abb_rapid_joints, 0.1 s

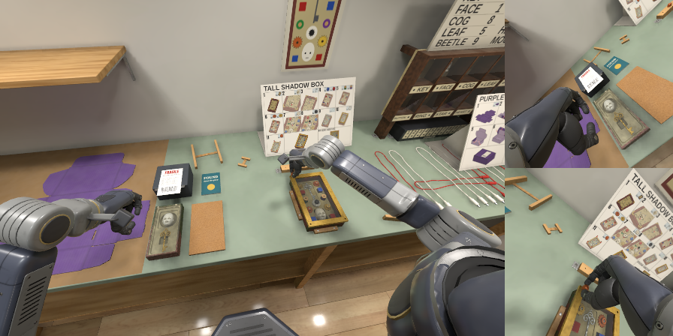R joints 57 62 -85 94 40 -65 39, 559 -243 72, 1 2 -100, 100 -1 1, 1, tips 15 36 124, 16 60 126, 7 45 62, -11 42 56, -22 42 51. L joints 76 42 -69 128 42 -95 15, 408 250 143, 0 0 -100, -99 15 0, 9, tips 18 -30 107, 18 -64 108, 7 -44 74, -10 -40 66, -22 -39 59. Torso joints 558. Base. Camera 111 -13 618, 67 -11 -74, -17 -99 0
T_ROB_R: MoveAbsJ [57.2,62.0,-85.0,94.4,40.4,-65.4,38.7], vmax, fine, tool0;
T_ROB_R: g_MoveTo 1.0;
T_ROB_R: Set_thumb [15.0,36.5,123.9];
T_ROB_R: Set_index [16.2,59.9,125.6];
T_ROB_R: Set_middle [6.5,45.1,62.5];
T_ROB_R: Set_ring [-10.5,42.5,55.9];
T_ROB_R: Set_little [-22.1,41.9,51.1];
T_ROB_L: MoveAbsJ [75.8,41.7,-69.1,127.5,42.1,-94.7,15.4], vmax, fine, tool0;
T_ROB_L: g_MoveTo 8.8;
T_ROB_L: Set_thumb [17.7,-29.9,106.6];
T_ROB_L: Set_index [18.2,-63.7,107.6];
T_ROB_L: Set_middle [6.6,-43.6,73.6];
T_ROB_L: Set_ring [-10.2,-40.2,65.9];
T_ROB_L: Set_little [-21.8,-39.1,59.4];
Set_torso [557.6];
Set_base [0.0,0.0,0.0];

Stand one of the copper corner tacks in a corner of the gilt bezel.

T_ROB_R: MoveAbsJ [57.3,61.3,-85.5,94.1,39.6,-64.8,38.7], vmax, fine, tool0;
T_ROB_R: g_MoveTo 0.0;
T_ROB_R: Set_thumb [16.1,49.2,119.7];
T_ROB_R: Set_index [18.4,45.2,120.3];
T_ROB_R: Set_middle [6.5,44.6,63.1];
T_ROB_R: Set_ring [-10.3,42.4,56.0];
T_ROB_R: Set_little [-21.7,41.9,51.0];
T_ROB_L: Set_thumb [17.7,-30.0,106.6];
T_ROB_L: Set_middle [6.6,-43.6,73.5];
T_ROB_L: Set_ring [-10.3,-40.2,65.9];
T_ROB_L: Set_little [-21.5,-39.1,59.4];
